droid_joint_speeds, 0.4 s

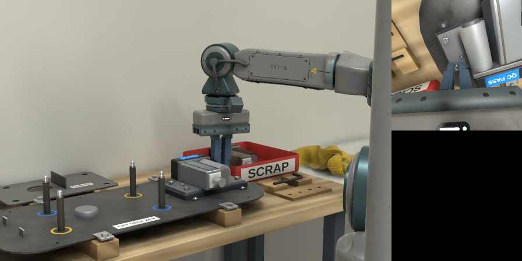R joints 52 75 93 89 105 -93 -135, 614 -83 864, -1 1 -100, 14 99 1, 8. Torso joints 410. Camera -495 608 1192, 85 -49 -19, -49 -87 0

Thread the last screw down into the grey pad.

[0.01, -0.16, -0.18, 0.00, 0.17, 0.17, 2.19, 1.00, -0.002]
